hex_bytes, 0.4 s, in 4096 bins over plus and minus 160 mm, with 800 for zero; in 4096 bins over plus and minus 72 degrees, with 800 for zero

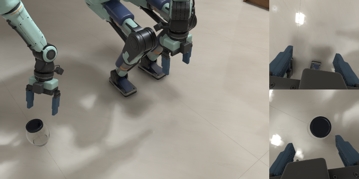R -383 735 730, -20 92 -33, -95 -11 28, 94. L 130 620 820, 0 100 0, -79 0 -61, 94. Camera 898, -3 67 74, 100 4 0

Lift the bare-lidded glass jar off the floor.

75B7D785474C8C2A39000800800800800800800000
